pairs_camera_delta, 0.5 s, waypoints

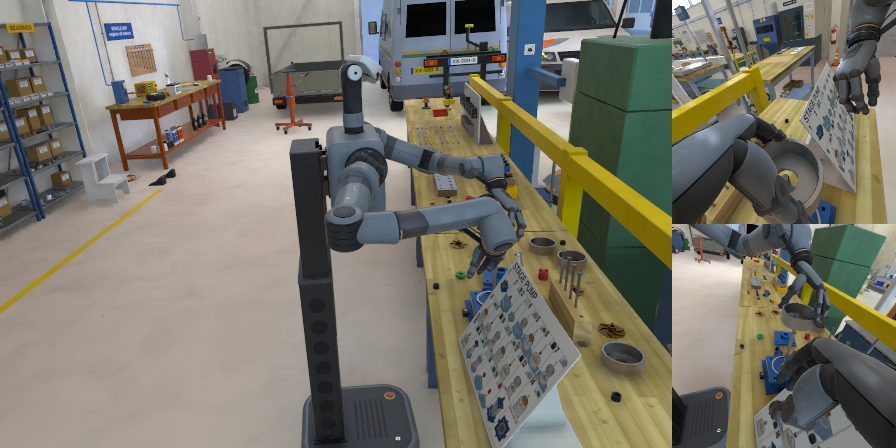R 374 126 1336, -27 76 59, 61 -34 71, 24, tips 17 27 124, 25 67 124, 6 67 125, -13 40 66. L 493 25 1511, -27 96 10, -62 -26 74, 96, tips 17 14 121, 29 -103 124, 6 -102 125, -17 -97 121. Base. Camera 933, -7 -92 -38

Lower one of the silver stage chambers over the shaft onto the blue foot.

R: position x=+0 y=+0 z=+0 grip=+1 thumb thumb_x=+0 thumb_y=+0 thumb_z=+0 index index_x=+0 index_y=+1 index_z=+0 middle middle_x=+0 middle_y=+1 middle_z=+0 ring ring_x=+0 ring_y=+0 ring_z=+0 | L: position x=+6 y=+83 z=+35 rotation rx=+0.1 ry=+0.0 rz=+0.0 grip=-11 thumb thumb_x=+2 thumb_y=-31 thumb_z=+5 index index_x=+0 index_y=+15 index_z=+3 middle middle_x=+0 middle_y=+11 middle_z=+0 ring ring_x=-1 ring_y=+2 ring_z=+0 | base forward=+0 left=+0 turn_left=+0.0
